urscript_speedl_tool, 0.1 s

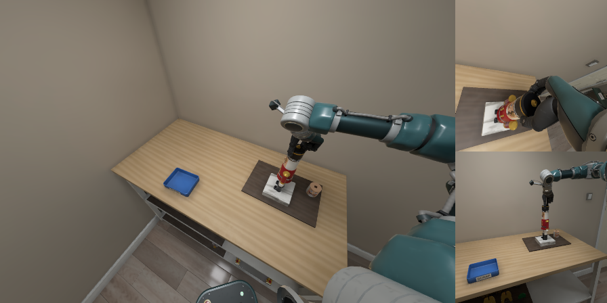R 260 409 396, -1 100 0, 88 1 48, 47, tips 16 15 125, 24 77 125, 6 77 125, -10 40 63, -21 39 57. Base. Camera 713, 0 72 69, 100 0 0

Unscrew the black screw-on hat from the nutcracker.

speedl(in_tool([0.003, 0.008, -0.001, -0.01, 0.03, -1.93]), a=5)
rq_move(169)
set_thumb([-0.008, -0.008, 0.010])
set_index([0.000, 0.000, 0.000])
set_middle([0.000, 0.009, 0.009])
set_ring([0.000, 0.000, 0.000])
set_little([0.000, 0.000, 0.000])
set_base([0.000, 0.000, 0.00])
